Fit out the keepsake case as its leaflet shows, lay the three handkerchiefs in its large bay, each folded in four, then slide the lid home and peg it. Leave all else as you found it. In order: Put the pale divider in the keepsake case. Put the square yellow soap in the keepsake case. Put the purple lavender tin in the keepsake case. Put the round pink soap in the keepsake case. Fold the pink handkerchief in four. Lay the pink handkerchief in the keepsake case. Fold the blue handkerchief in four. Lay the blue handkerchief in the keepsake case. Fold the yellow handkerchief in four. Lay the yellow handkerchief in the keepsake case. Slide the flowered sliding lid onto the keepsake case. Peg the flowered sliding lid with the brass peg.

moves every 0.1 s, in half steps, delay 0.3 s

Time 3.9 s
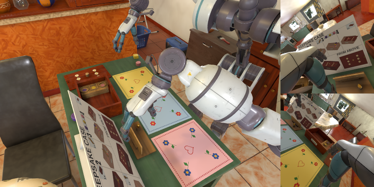C542 R480627494499600500427499432119t521486652i530630654m506630655e549487570 L501630351500600500572500569119t522514652i530370654m506370654e620618328

hold
L500502500
R500502500e493502507 Le502498500
Re488502514 Le504494503
Re481504519 Le506488503
Re478504525 L500504502e508486503
R500502502e473506528 Le511484506
Re471508532 Le511482506
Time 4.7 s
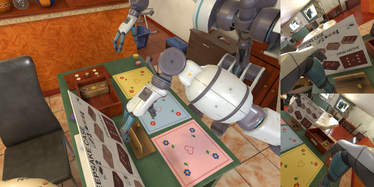C542 R480627494499600500427499432119t521486652i530630654m506630655e548487571 L501630351500600500572500569119t522514652i530370654m506370654e620617328

R500502500e466508535 Le513478506
Re466510535 Le515474506
Re466510535 L500502500e515472508
Re466512535 Le515474508
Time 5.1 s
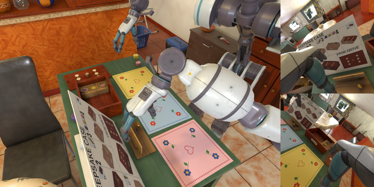C542 R480627495499600500427499432119t521486652i530630654m506630655e543488576 L500630351500600500573500569119t522514652i530370654m506370654e622614329

Re466512533 Le515472510
Re467512531 Le517468511
Re469512531 Le517466511
Re471514530 Le517464511
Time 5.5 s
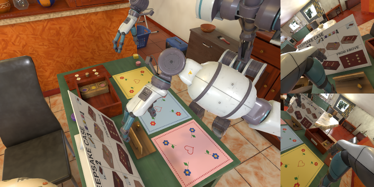C542 R480627495499600500427499432119t521486652i530630654m506630655e536490583 L500630351500600500572500569119t522514652i530370654m506370654e624609331

Re476512526 L502500500e514468512
R500498500e480510521 Le512470512
Re485508518 L500500500e511474510
Re488508514 L500498500e507478507
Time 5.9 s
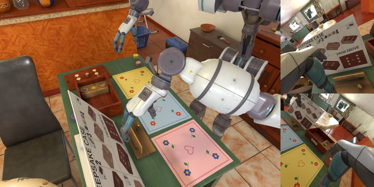C542 R480627494499600499427499432119t521486652i530630654m506630655e529493590 L500630351500600500573500569119t522514652i530370654m506370654e628600333

R500498500e492506511 Le505482507
Re497502508 L500496500
L500496498
hold
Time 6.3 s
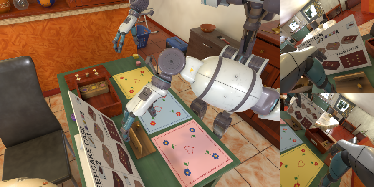C542 R480627494499600499427499432119t521486652i530630654m506630655e526494593 L501630351500600500573500569119t522514652i530370654m506370654e629596335

hold
hold
L500498500
hold
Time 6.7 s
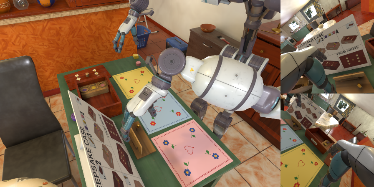C542 R480627495499600500427499432119t521486652i530630654m506630655e526495594 L501630351500600500572500569119t522514652i530370654m506370654e630595335

Lm500501500
Li498500500m500515501
Li495500500m500552485
Li493500499m502569456
Li494500499m503553446
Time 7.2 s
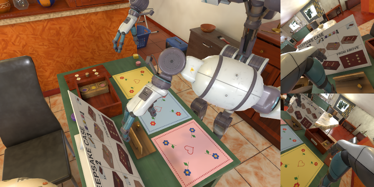C542 R480627495499600500427499432119t521486652i530630654m506630655e526495594 L501630351500600500572500569119t522514652i530370654m506371655e630595335

Lm502522460
hold
Lm500502492
Lm500500495
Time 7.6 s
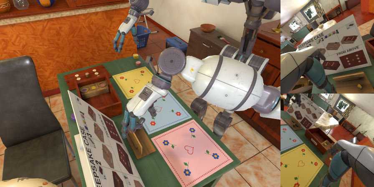C542 R480627494499600500427499432119t521486652i530630654m506630655e526495594 L501630351500600500572500569086t522514652i522371653m508445602e630595335

hold
hold
E506510
E520535
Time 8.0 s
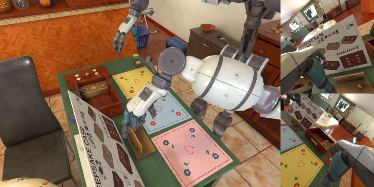C542 R480627494499600500427499432119t521486652i530630654m506630655e526495594 L501630351500600500572500569085t522514652i522371653m508445593e630595335

E537564
E549585
E548584
E535560
hold
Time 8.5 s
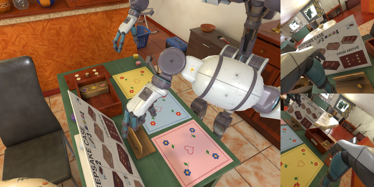C542 R480627494499600500427499432119t521486652i530630654m506630655e526495594 L501630351500600500572500569086t522514652i522371653m508445593e630595335

hold
hold
hold
hold
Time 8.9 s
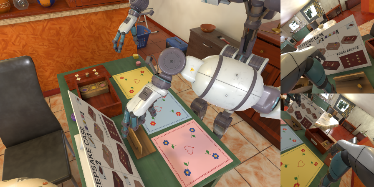C542 R480627494499600500427499432119t521486652i530630654m506630655e526495594 L501630351500600500572500569086t522514652i522371653m508445593e630595335

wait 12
R502502490t500501500i500499500m500499500 L504500500t500499500i500507502
R503502477500502500500t500504501i500496501m500496500 L511500500500502500500t500496501i500512502
R505506457499506502500t500507501i500493501m500492500 L520502499500504500500t500493501i500514501
R506508438499510502500t500509501i500491501m500490500 L528504501500504500500t500491501i500512500
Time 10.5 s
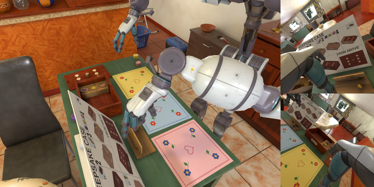C542 R480627494499600500427499432119t521486652i530629654m506630655e526495594 L501630351500600500572500569085t522514652i522371653m508445593e630595335

R509512421499512502500t500511500i500490500m500489500 L534504501500506500500t500489500i500510500
R508510417499514502500t500511500i500490500m500489500 L539504501500506500500t500489500i500510500
R509510421498512504500t500511500i500490500m500489500 L539504501500506500500t500489500i500510500
R508506438498508504500t500510500i500490500m500489500e467630506 L532504500503506499500t500490500i500510500
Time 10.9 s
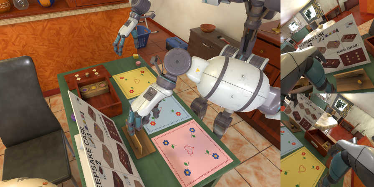C542 R481628483498600499423498437101t522497653i530618655m506619654e518508594 L506630351500600500574501567065t522503653i522389654m508445593e635596333

R506504455498506504500t500511500i500490500m500490500e481624505 L523502501t500489500i500506500
R503504462499506502500t500511500i500490500m500490500e494634508 L522500500500504500500t500489500i500505500
R502506464499506502500t500510500i500489500m500489500e501664507 L523504501500504500500t500495500i499500500
R502506464499506502500t500509500i500489500m500489500e508670501 L522504500t500495500i500508500m500500499
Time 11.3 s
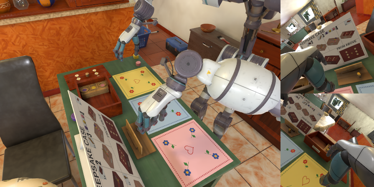C542 R482629471497600499419497442077t522509653i530606655m506606654e512528594 L512631351500600500577500564048t522491653i522401654m508445593e641596332

R502500464498504504500t500509500i500489500m500489500 L520498499500504500500t500501500i499500500m501500500
R506510455499506502500t500509500i500494500m500490500 L528508501501504498500t500498500i500502500
R506506440499506502500t500509500i500494500m500495500 L535504499500506500500t500498500i500502500
R507508430501506503500t500500499m500499500 L539502499500506500500t500485498i502515498m500500497
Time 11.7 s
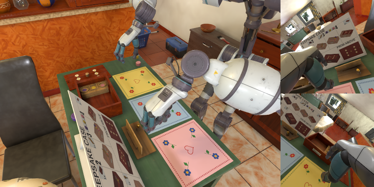C542 R483630464497600498416496446051t522521653i530593655m506593655e511558595 L516630351499600500578501562037t522483653i522406655m508445593e646596331

R507510421501506503500t501510498i500488498m500495499 L548504498500508500500t500498500i500499500m499500500
R509512404t500501500i500498500m500498500 L558506500503510499500t499500500e562492487
R512512388499504502500t500502501i500501500e481610367 L567508500503510499500i499492501e573488485
R512512382 L570506499502510501500t500501500
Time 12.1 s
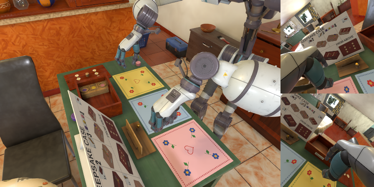C542 R484631452496600498414495449037t522529653i530585655m506586655e512588585 L523632351499600499581501559025t522475652i522414654m509445591e652596329

R512512382 L570506499500512500500
R511516384501502503500 L572508499500512500500
R511514384 L571508501502512501500
R511514384499502502500e498540374 L571506501503512499500
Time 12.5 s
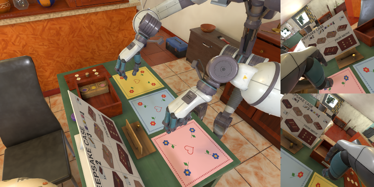C542 R486634430496600498413495452032t522532653i530584655m506584654e508611560 L536633351499600500585501553033t521478653i522405655m508445593e666594327

R511514384499502502500e500528379 L569506500503512499500
R509514385e505522383 L569506500501510498500
R509514385497502501500e511520384 L569508500500510500500
R511514385497504501500e512514386 L571508501502512501500
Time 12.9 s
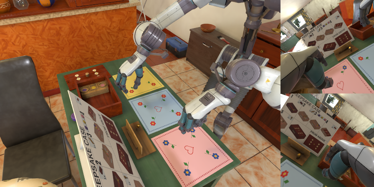C542 R489637404495600498412495453032t522532653i530584655m506584654e508623526 L552635351499600500590501545032t521478653i522405655m508445593e686590326

R512520386e516510392 L569508500502512501500
R511526390498502504500e520506400 L563504500503510499500
R509538404e523508419 L554506501503508499500
R505548426e522510442 L541504500502506501500
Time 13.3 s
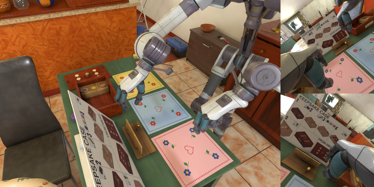C542 R491640383495600498411495455032t522532653i530584655m506584654e509626508 L565636351499600500592501538032t521478653i522405655m508445593e698587327

R502546449497502501500e519510465 L530504500500506500500
R500536470 L522502500
R500522485 L513500501
hold
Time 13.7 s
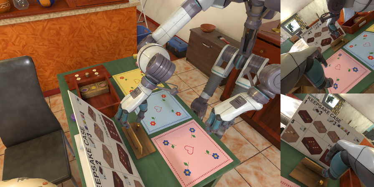C542 R493647365494600499411495455032t522532653i530584655m506584654e513627490 L575637351499600500594501534032t521478653i522405655m508445593e711581329

hold
R500500500
hold
Rt500502500i500499500m500499500
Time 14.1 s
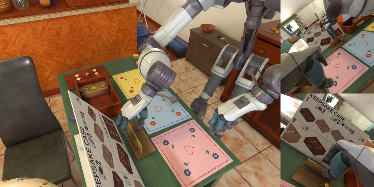C542 R493651362494600498411494456032t522532653i530584655m506584654e515628487 L577637352499600500595501532032t521478653i522405655m508445593e714579330

R500508500t500505500i500495500m500495500
R500516500t500505500
R502530501t499505500i500495500m500495500
R502538501498502499500t499505500i500495500m500495500
R502538501t500505500i500495500m500495500
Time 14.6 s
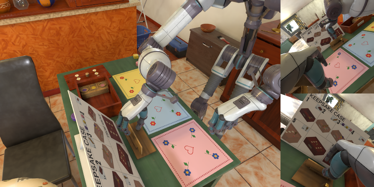C542 R493652362494600498411494456026t522535653i530581655m506581655e515628488 L577637351499600500595501532032t521478653i522405655m508445593e714579330

R500528500t500505500i500495500m500495500
R500514500t500505500i500494500m500495500
Rt500505500i500494500m500495500
Rt500505500i500494500m500495500
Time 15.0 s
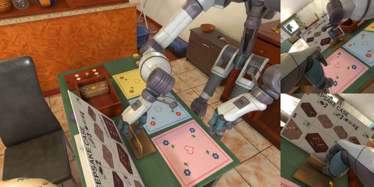C542 R493659362495600497410494456014t521541653i530575655m506575655e518631489 L577637351499600500595501532032t521478653i522405655m508445593e714579330

Rt500505500i500494500m500495500
Rt500501499i500498499m500499499
Rt501508497i500495497m500498498
Rt501515495i500492496m500497498
